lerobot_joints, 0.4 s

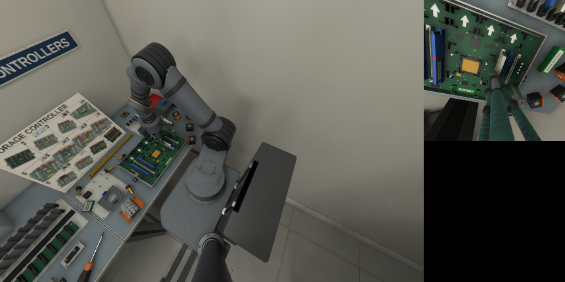R joints 79 -85 35 114 -6 35 -65, 431 -112 46, 0 2 -100, 87 -50 -1, 13. Torso joints 791. Base. Camera -27 110 751, 25 -44 -86, -87 -49 0
{"j1.pos": 78.8, "j2.pos": -84.7, "j3.pos": 35.5, "j4.pos": 114.2, "j5.pos": -6.3, "j6.pos": 35.2, "j7.pos": -65.4, "grip.pos": 10, "t1.pos": 790.7, "forward.pos": 0.0, "left.pos": 0.0, "turn_left.pos": 0.0}

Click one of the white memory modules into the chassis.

{"j1.pos": 79.8, "j2.pos": -85.5, "j3.pos": 39.8, "j4.pos": 113.2, "j5.pos": -4.8, "j6.pos": 31.3, "j7.pos": -65.0, "grip.pos": 6, "t1.pos": 790.5, "forward.pos": 0.0, "left.pos": 0.0, "turn_left.pos": 0.0}
